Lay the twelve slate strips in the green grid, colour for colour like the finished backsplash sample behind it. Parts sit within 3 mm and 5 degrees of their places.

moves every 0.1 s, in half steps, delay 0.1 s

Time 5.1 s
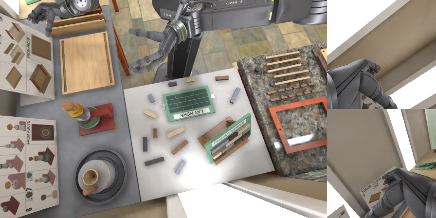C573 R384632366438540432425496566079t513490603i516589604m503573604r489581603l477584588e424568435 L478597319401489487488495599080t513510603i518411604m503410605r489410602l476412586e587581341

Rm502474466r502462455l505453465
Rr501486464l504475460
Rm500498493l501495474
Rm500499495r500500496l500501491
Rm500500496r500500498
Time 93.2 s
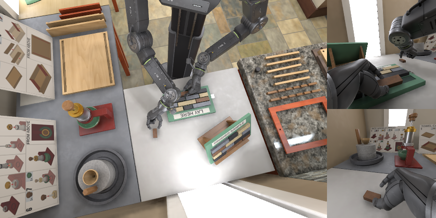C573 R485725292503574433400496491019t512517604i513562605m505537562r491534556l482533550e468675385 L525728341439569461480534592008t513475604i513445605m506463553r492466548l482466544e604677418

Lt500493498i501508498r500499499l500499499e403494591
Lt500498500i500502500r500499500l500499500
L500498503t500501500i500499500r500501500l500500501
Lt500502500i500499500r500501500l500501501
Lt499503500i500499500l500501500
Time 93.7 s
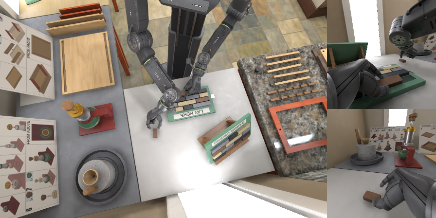C573 R484725292503574433400496491019t512517604i513562605m505537562r491534556l482533550e468674385 L526729342440570461480534592009t513475604i512443605m506463553r492465548l482465544e589676433

Lt499503500i500498500
Lt499505500
hold
Lt499505500
hold
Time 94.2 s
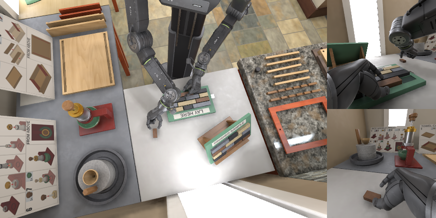C573 R485725292503574433400496491019t512517604i513562605m505537562r491534556l482533550e468674385 L526728341440569461480534592013t513478604i512441605m506463553r492466548l481466544e589676434

R500504500 Lt499504501
R502520487e513484475 L500494503t499504501
R503538475e528468456 L503486502e486494517
R501540471e535462451 L510470503499498502500e489488526
R499530477e534468463 L528454502499496504500m500500502r500500501l501500501
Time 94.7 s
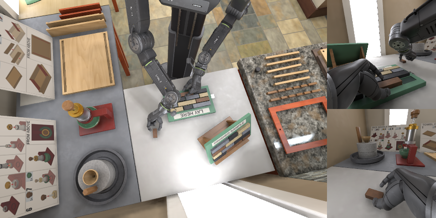C573 R485729289503574433400496491019t512517604i513562605m505537562r491534556l482533550e470672382 L526727341440569461480534592017t513482604i512441605m506463553r492466548l481466544e588676435

Re521480478 L564444504498494506500i500499500m500500505r500499504l501501502
L598442503499492509500r500500504l501501504
R499500502 L624448502497490510500i500498500m499500505
L636458501499490512500m499501504r500500502e489458561
L641468502499490512500r500500502l500500501e472466556
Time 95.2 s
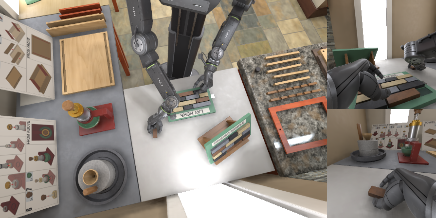C573 R485732287503574433400496491019t512517604i513562605m505537562r491534556l482533550e475668377 L542717341438566457473533590019t512483605i512439605m505463559r492466552l482467547e594669441

L642474500497490510500m500500503l500500502
R499498502 L644478497497488510500r500500502
L641482495497488510500
L621484493497490510500r500500502l500500501
L593488493499492509500
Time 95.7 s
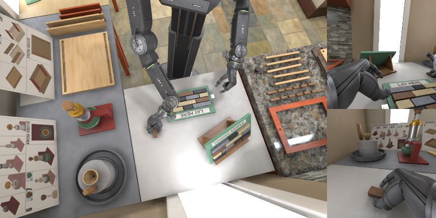C573 R485732287503574433400496491019t512517604i513562605m505537562r491534556l482533550e474668377 L571712341436561453465531588019t512483605i512438605m505463562r492466554l482467549e592664449

L555492495
L526496499499496502500
hold
hold
hold
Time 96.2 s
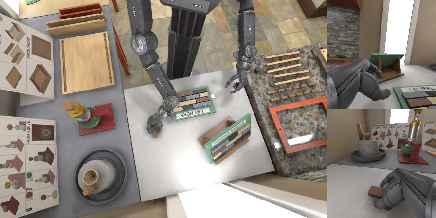C573 R485732287503574433400496491019t512517604i513562605m505537562r491534556l482533550e474668377 L581711339436559451461531587019t512483605i512438605m505463562r492466555l482468550e595663448

hold
hold
hold
L496498502
hold
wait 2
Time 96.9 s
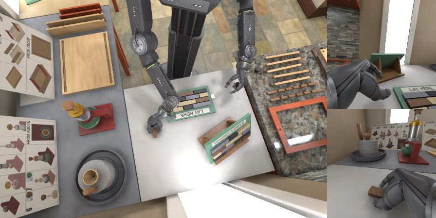C573 R485732287503574433400496491019t512517604i513562605m505537562r491534556l482533550e474668377 L580711339436559450461531587019t512483605i512438605m505463562r492466555l482468550e594663448

Rt500499500
Rt500504500i500496500
Rt500509500
Ri500496500
Rt500503500i500496500
Rt500502500i500496500
Rt500497500i500498500
Rt501503499i501497499m500500499r500500499
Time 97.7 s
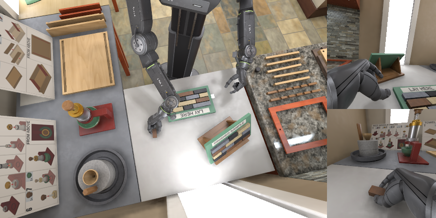C573 R485732287503574433400496491010t512524604i513557605m505537562r491534556l482533550e474668377 L580711339436559450461531587019t512483605i512438605m505463562r492466555l482468550e594663448

Rt501508498i501493498m500500498r500500498l501500498
Rt501511497i501490497m500500497r500500497
hold
R499492502i501490497m500500497r500500498l501500498
R499484502r500500498
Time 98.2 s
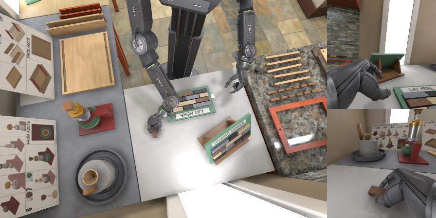C573 R485732287503574433400496491008t513525604i513555605m505537560r491533553l482533548e474668377 L580711339436559450461531587019t512483605i512438605m505463562r492466555l482468550e594663448

R499472504500494500500m500500497r500500498l500500498e463504503
R504464512500484503500t501510498r500500498l500500498e438512515
R506456529500466507500e408524533
R512454548502450511500m500500498r500500498l500501498
R520454566501436513500
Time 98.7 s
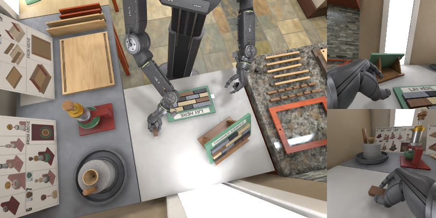C573 R486726289508575434402494480008t513525604i513555605m505537556r492533550l482533545e466670379 L581711339436559450461531587019t512483605i512438605m505463562r492466555l482468550e594663448

R524460576500430514500
R528466581497428515500t501510497m500500498r500501498l500501499e387498552
R530474582496428517500e396488546
R531480584494428515500e402480541
R531486584492428514500e411476539
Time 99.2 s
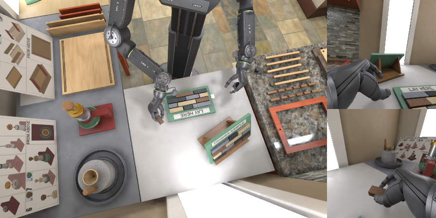C573 R492718304530576443423483438008t513525604i513555605m505537554r492534548l482535543e443672390 L580711339436559450461531587019t512483605i512438605m505463562r492466555l482468550e594663448

R532490586492426511500e417470537
R532494586490426510500m500501499r500501499e424468534
R530498585490426507500
R531502584491426506500
R530512582490424503500
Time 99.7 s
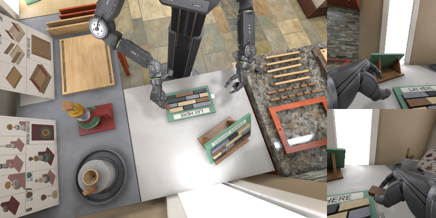C573 R499717321549577458464473410009t513525604i513555605m505538553r492535547l482535543e426667397 L580711339436559450461531587019t512483605i512438605m505463562r492466555l482468550e594663448

R532520579490424503500
R525530565492426501500e476488520
R518536547493434500500e493502517
R508532527497450500500e501508516
R502522514499470502500e504510512
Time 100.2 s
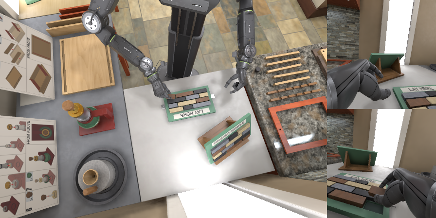C573 R505721335563575481511467406009t513525604i513555605m505538552r492535547l482535543e419664402 L580711340436559450461531587019t512483605i512438605m505463562r492466555l482468550e594663448

R500510507e504504505
Re502502501
L500500503
hold
R500502500
R500512500500498497500
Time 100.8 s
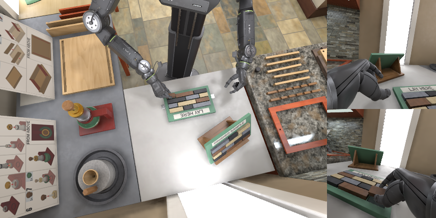C573 R505724337564576487520467408009t513525604i513555605m505538552r492535547l482535543e420665404 L580711340436559450461531587019t512483605i512438605m505463562r492466555l482468550e594663448

R499522502
R498524503
R499520504501498498500
R502514504501498496500
R503510502500498493500
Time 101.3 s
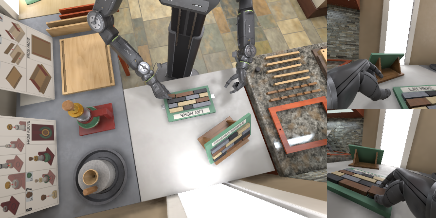C573 R505727337565575487521466408009t513525604i513555605m505538552r492535547l482535543e423669408 L580711340436559450461531587019t512483605i512438605m505463562r492466555l482468550e594663448

R503506502501496488500
R499506504502496487500t500510497r500501500e547540555
R497506505503498490500
R497504505502500494500
hold
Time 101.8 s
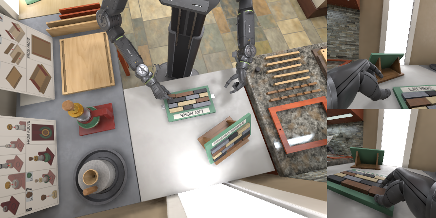C573 R505728337570570490521466408008t512526604i513556605m505538552r492536547l482535543e430676417 L580711340436559450461531587019t512483605i512438605m505463562r492466555l482468550e594663448

hold
hold
Rt499506498i501492498
Rt500502500i501498500
Rt500499500i500501500
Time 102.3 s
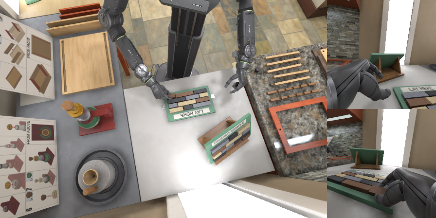C573 R505729337571570490520466408008t513527604i512557605m505538552r492536547l482535543e431677418 L580711340436559450461531587019t512483605i512438605m505463562r492466555l482468550e594663448

Rt500498500i500501500
Rt500497500i500501500
Rt499496500i500501500
Rt499496501i500502500
Rt499495501
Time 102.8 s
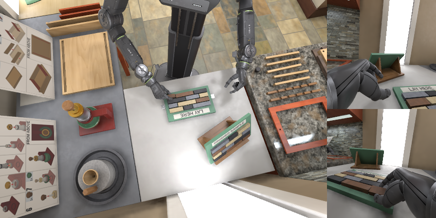C573 R505729337571570490520466408011t514525603i512559605m505538552r492536547l482535543e431677418 L580711340436559450461531587019t512483605i512438605m505463562r492466555l482468550e594663448

Rt499495501
Rt499494501i500499500
R500498500
R502494501t498494501
R500486500
R492468497501502496500t497495500
